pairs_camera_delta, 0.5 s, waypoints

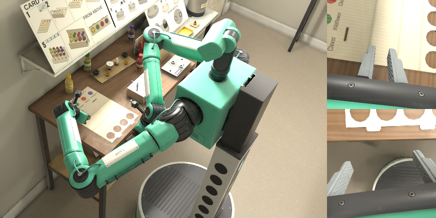R -138 109 1792, -50 46 74, 40 -64 66, 98. L -370 34 1805, 26 12 96, 84 47 -28, 20. Base. Camera 1459, 13 -67 -73

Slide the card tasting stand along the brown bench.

R: position x=+0 y=+0 z=+0 rotation rx=-0.1 ry=+0.0 rz=+0.0 | L: position x=+2 y=+28 z=+37 | base forward=+0 left=+0 turn_left=+0.0
